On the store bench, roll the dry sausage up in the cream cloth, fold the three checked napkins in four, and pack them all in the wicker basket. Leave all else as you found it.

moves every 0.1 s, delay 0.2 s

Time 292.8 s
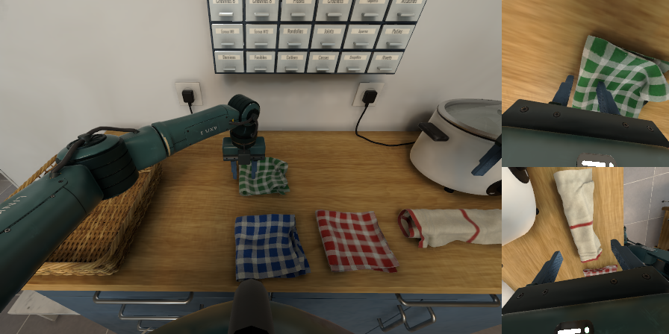C542 R619580315499600500500500400090e634537242 L496615361499600500600501505044e443555308 E500542

hold
L501502500499500500496
L502502500499500500490
L503502500500500500500
L502502501500500500495
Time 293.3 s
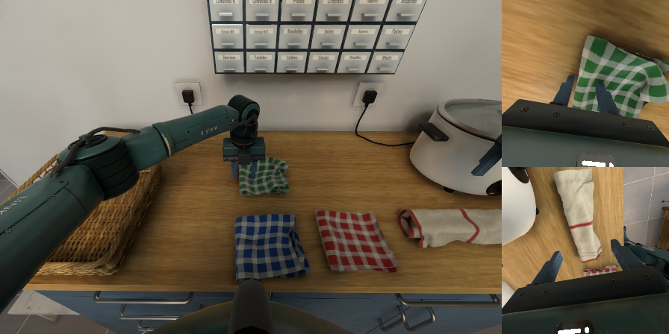C542 R620580315499600500500500400090e634537242 L497615361500600500600500505037e443555308 E500542

L502502501
L502502500500500501496
L502502500
L502502500500500500494
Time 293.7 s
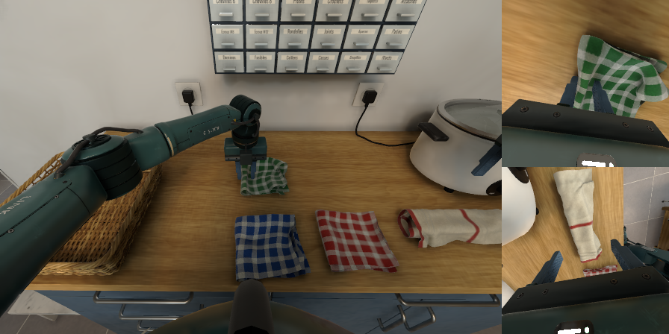C542 R620580315499600500500500400090e634537243 L498615361500600499600500505025e444555308 E500542

L503502500500500500500
L503502501500500500495
L503502501
L503502500500500500495
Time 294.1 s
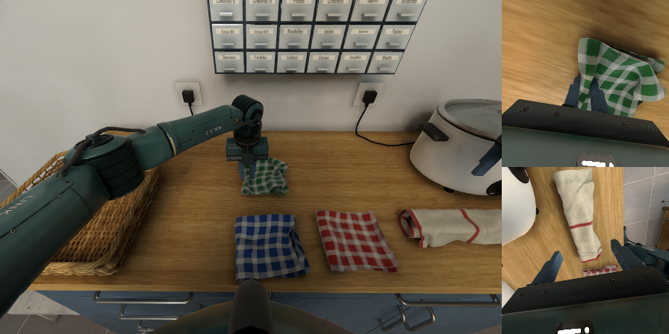C542 R620580315499600500500500400090e634537242 L499615361500600500600500505015e445555308 E500542

L503502500
L503502500500500500496
L503502500
L503502500500500500495
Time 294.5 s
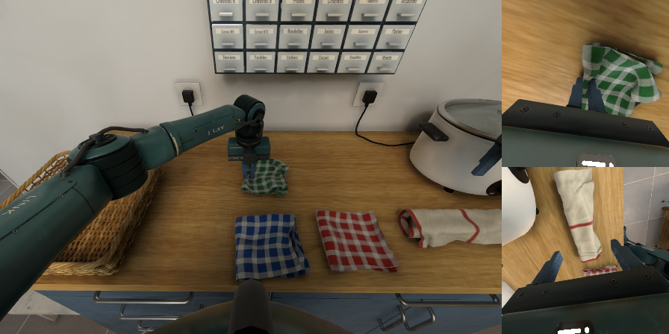C542 R620580315499600500500500400090e634537242 L500615361500600500600500505007e447555308 E500542

L503502500
L503502500
hold
hold
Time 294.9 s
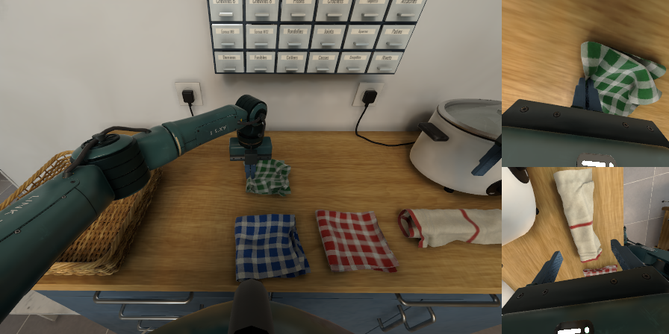C542 R620580315499600500500500400090e634537242 L501615361500600500600500505002e448555308 E500542

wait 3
L500496500
L499491500
L498487501
L497487500
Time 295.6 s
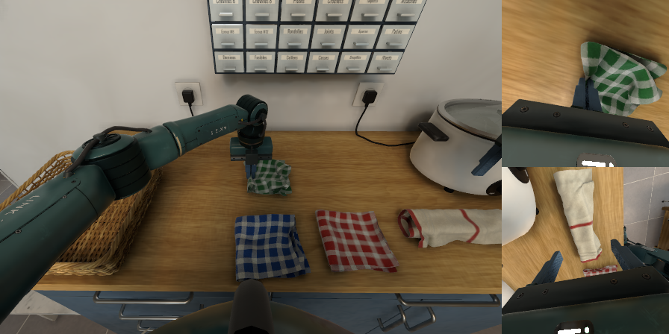C542 R619580315499600500500500400090e634537242 L501614361500600500600500505002e448554308 E500542

L497487499
L498487500
L498487500
L498488500
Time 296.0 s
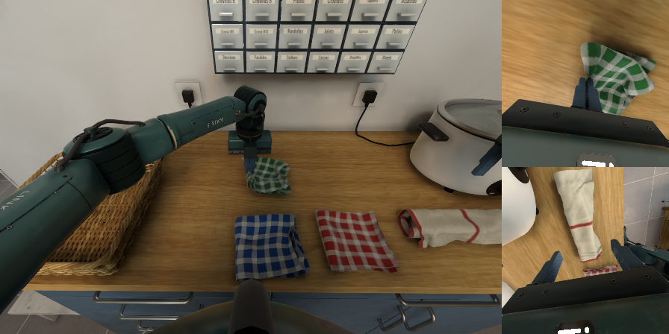C542 R619580315499600500500500400090e634537242 L500608361500600500600500505002e446551308 E500542

L499493500
hold
L500500500
hold
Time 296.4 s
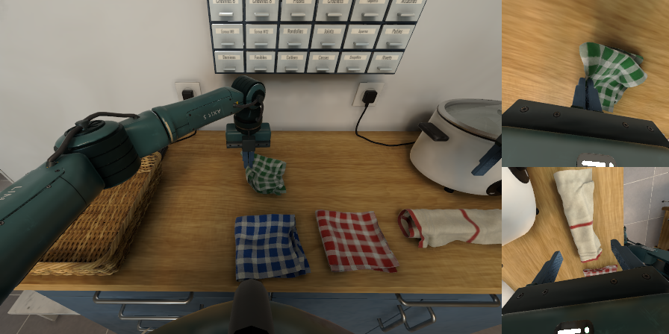C542 R619580315499600500500500400090e634537242 L499604361500600500600500505002e445550309 E500542

L499499500
L496492499
L493485499
L491483498
L491483498
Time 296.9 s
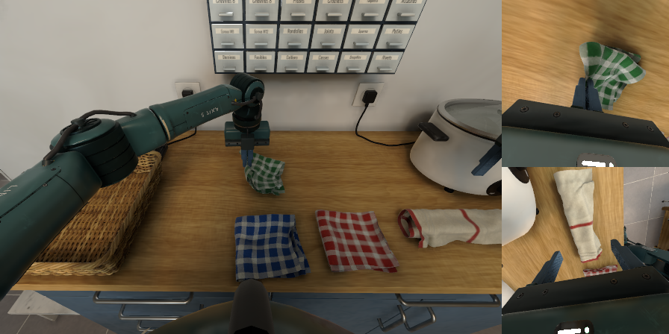C542 R619580315499600500500500400090e634537242 L498601361500600500600500505002e443548309 E500542

L491483498
L491483498
L490483497
L488482497
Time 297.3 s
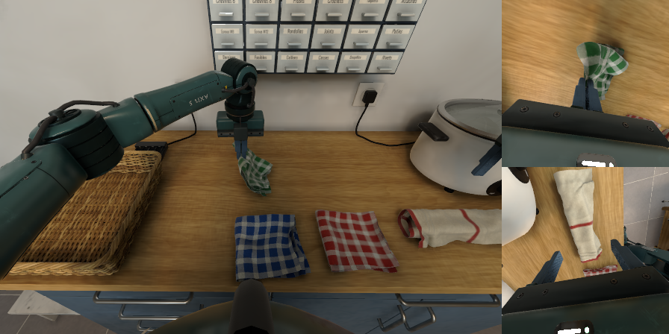C542 R619580315499600500500500400090e634537242 L494593360500600500600500505002e438545309 E500542

L488483497500499500500
L487483497
L487483497
L487483497499499500500
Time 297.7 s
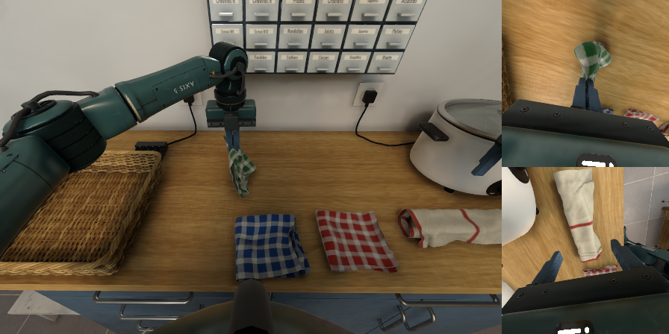C542 R620580315499600500500500400090e634537242 L489587359500600500600500506002e434542309 E500542

L487484497e491496499
L486484497
L484486496e484491496
L482486496500499501500e483487495
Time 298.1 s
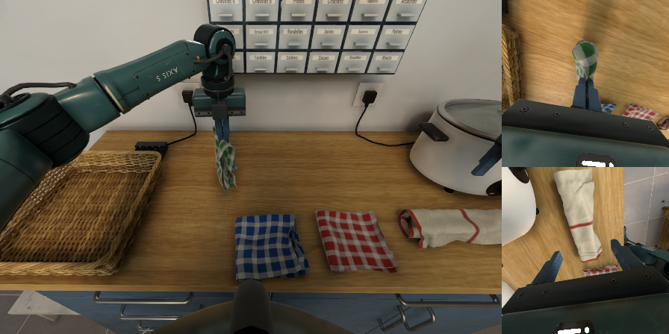C542 R619580315499600500500500400090e634537242 L483579358500600500600500507002e429540308 E500542

L481487496e484488495
L481487495e483487494
L481487495e482486493
L480488495499499500500e482489492
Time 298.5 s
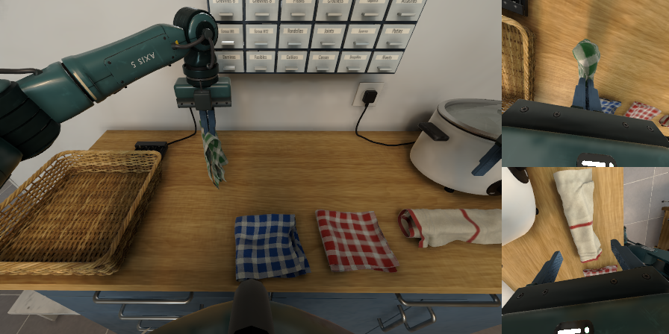C542 R620580315499600500499500400090e634537242 L475573356499600500600501507002e422535306 E500542

L480488496
L481488496
L489492497e491493495
L496498499
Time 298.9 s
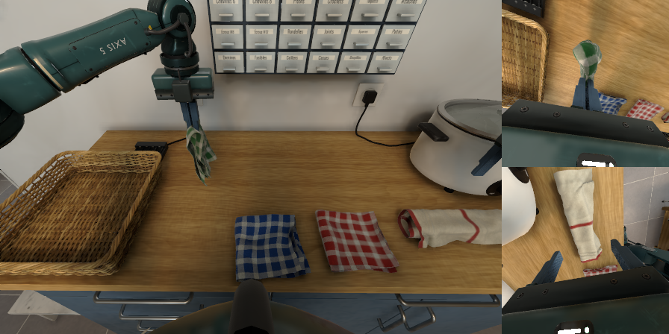C542 R619580315499600500500500400090e634537242 L467568354499600499600501508002e415530303 E500542

hold
hold
hold
hold
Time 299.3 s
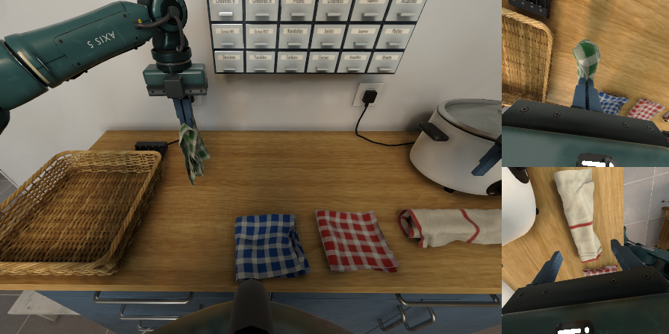C542 R619580315499600500500500400090e634537242 L465566354499600499600501508002e413528302 E500542

hold
hold
hold
hold
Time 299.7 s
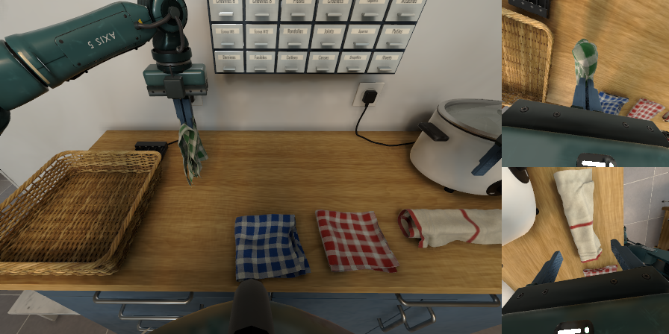C542 R619580315499600500500500400090e634537242 L465566354499600499600501508002e413528302 E500542

hold
hold
hold
hold
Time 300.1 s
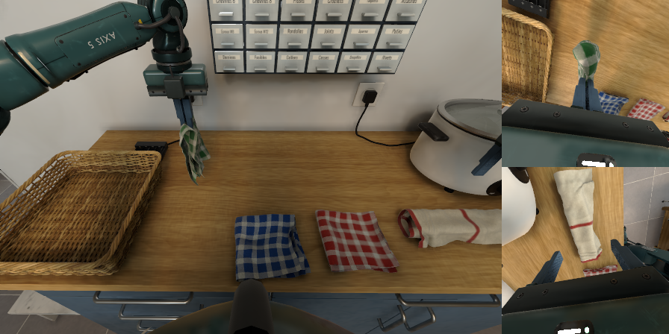C542 R619580315499600500500500400090e634537242 L465566354499600499600501508002e413528302 E500542

hold
hold
hold
hold
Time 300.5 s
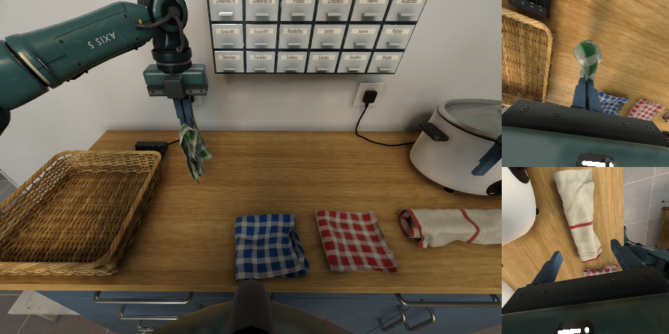C542 R619580315499600500500500400090e634537242 L465566354499600499600501508002e413528302 E500542

hold
hold
hold
hold
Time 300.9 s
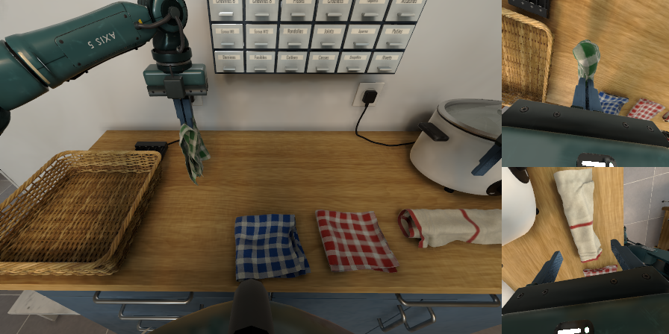C542 R619580315499600500500500400090e634537242 L465566354499600499600501508002e413528302 E500542

hold
hold
L498499499
L489495497501499499500
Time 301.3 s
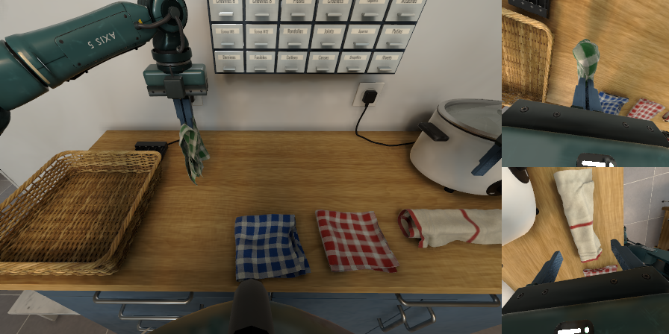C542 R619580315499600500500500400090e634537242 L465566354499600499600501508002e413528302 E500542

L479491494e481493490
L474489492500499500500e479488487
L473489491e480491487
L474490492499499500500e482494488
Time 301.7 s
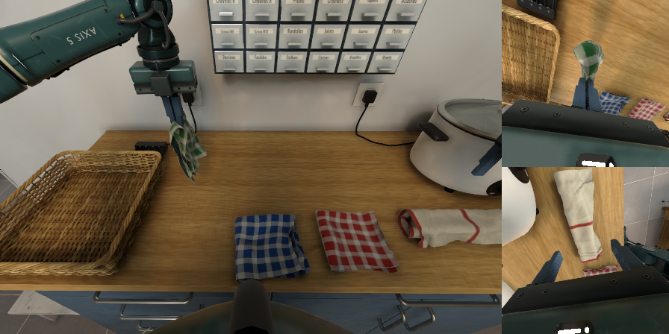C542 R620580315499600500500500400090e634537242 L459564352500600500600500509002e408527300 E500542

L474492493e482495487
L473494493e482491485
L473496493
L473498494
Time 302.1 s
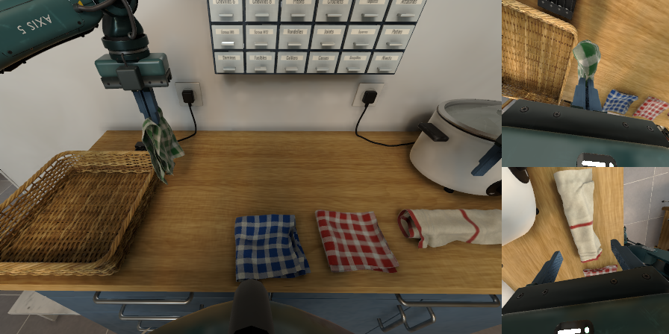C542 R619580315499600500500500400090e634537242 L447560349500600500599500510002e400524294 E500542

L474499495
L473499495
L474499495
L476501496
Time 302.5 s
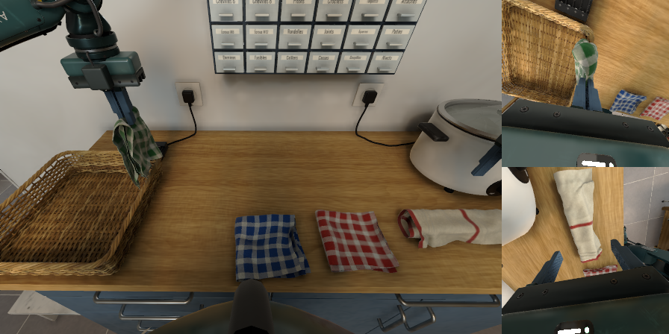C542 R620580315499600500500500400090e634537242 L435559346500600500599500510002e392523288 E500542

L478505496
L483510497
L488514498
L492517499
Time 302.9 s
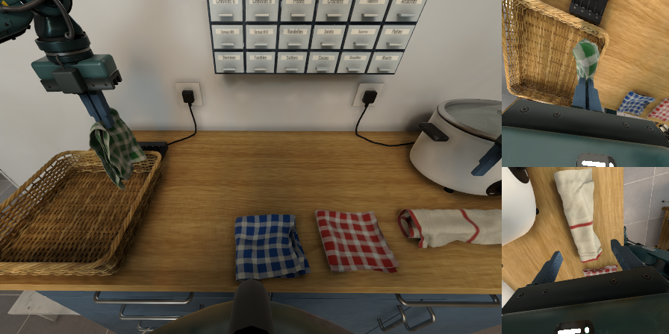C542 R620580315499600500500500400090e634537242 L424561345500600500599500510002e386526282 E500542

L493519500
L494520500
L494520500
L495520500
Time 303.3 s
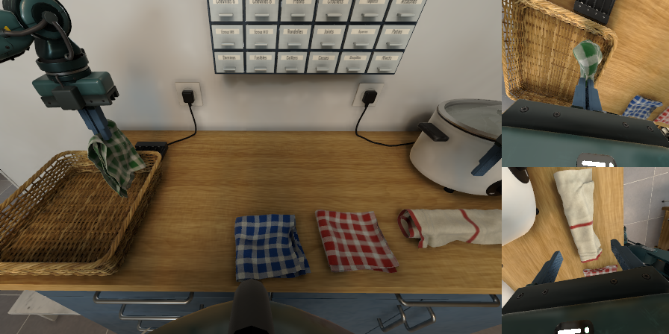C542 R619580315499600500500500400090e634537242 L421568344499600500599501510002e384528281 E500542

L495518500
L495516500500500499500
L495514500500500498500
L496513500500500498500
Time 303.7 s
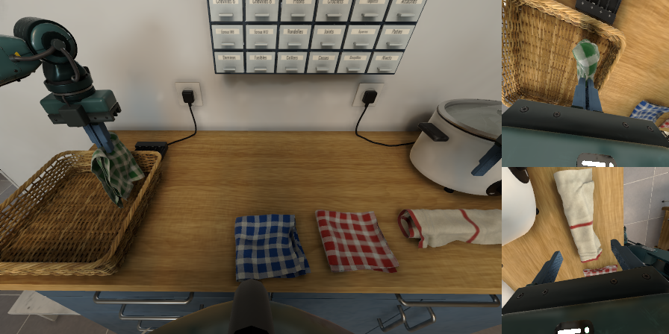C542 R619580315499600500500500400090e634537242 L418577344500600500599500510002e382533279 E500542

L497512500501500498500
L496511500501500497500
L494511500500500497500
L493510500500500497500
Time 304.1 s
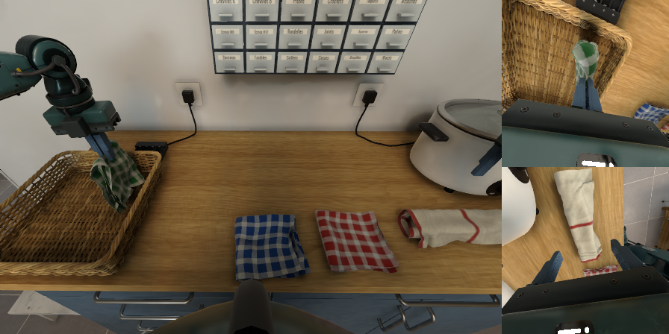C542 R619580315499600500500500400090e634537242 L417582344503600500599497510002e380534277 E500542

L492511500500500497500
L491510500501500496500
L490510500501500496500
L489510500500500496500
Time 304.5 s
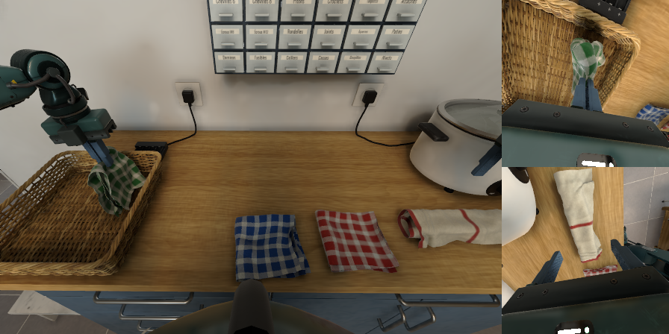C542 R619580315499600500500500400090e634537242 L413587344509600501599491510002e378537274 E500542

L489510500500500497500
L489510500501500497500
L489510500
L489509500500500498500
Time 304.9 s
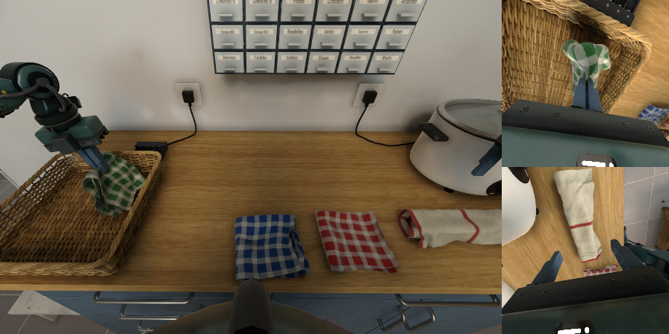C542 R619580315499600500500500400090e634537242 L409591344513599501599487510002e377539272 E500542

L489509500
L489509500500500498500
L488508500
L488508500500500498500
